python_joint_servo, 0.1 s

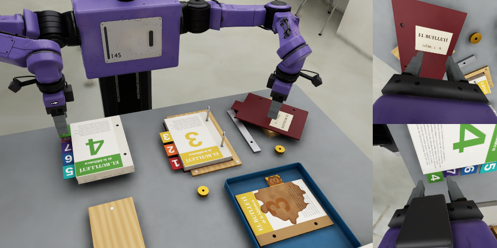R joints 149 74 43 136 -39 -106 0, 352 -259 91, 0 0 -100, 100 -1 0, 58. L joints 97 80 91 110 -45 -120 -65, 451 388 75, 0 0 -100, 70 -71 0, 58. Torso joints 616. Base. Camera 1090 -183 726, -68 28 -68, 33 94 6
right.servo_j([2.602, 1.292, 0.750, 2.381, -0.688, -1.849, -0.007])
right.gripper.move(0.058)
left.servo_j([1.688, 1.400, 1.593, 1.913, -0.793, -2.088, -1.135])
left.gripper.move(0.058)
torso.move(0.616)
base.move(0.000, 0.000, 0.000)

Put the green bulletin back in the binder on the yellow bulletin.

right.servo_j([2.561, 1.303, 0.729, 2.393, -0.763, -1.804, -0.024])
